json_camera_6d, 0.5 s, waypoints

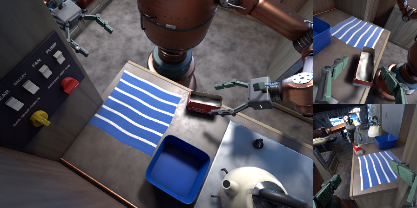R -215 -236 719, 77 61 17, -49 74 -45, 138. L 236 -19 722, -75 10 66, 23 -89 40, 100. Camera 758, 0 -41 -91
{"right": {"position": [-0.215, -0.236, 0.719], "rotation": [0.402, -0.266, -0.876, -0.494, 0.743, -0.452], "gripper": 0.138}, "left": {"position": [0.236, -0.019, 0.722], "rotation": [-0.625, -0.451, -0.637, 0.230, -0.886, 0.402], "gripper": 0.100}}

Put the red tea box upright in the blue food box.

{"right": {"position": [-0.215, -0.236, 0.719], "rotation": [0.402, -0.266, -0.876, -0.493, 0.743, -0.452], "gripper": 0.138}, "left": {"position": [0.191, -0.003, 0.793], "rotation": [-0.626, -0.448, -0.639, 0.223, -0.887, 0.404], "gripper": 0.100}}
